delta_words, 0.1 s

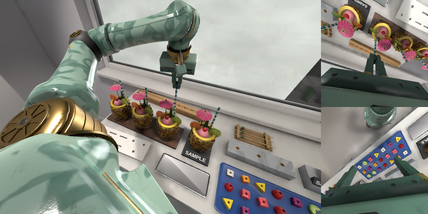R 352 318 -15, 0 100 1, -62 -1 78, 110. L 63 257 407, 7 98 21, -97 1 25, 7. Base. Head 52 42. Camera 569, 0 68 74, 100 0 0

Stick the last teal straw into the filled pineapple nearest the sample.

R right 0 L down 5 tipaway 0 open 1 B500500500 E499500
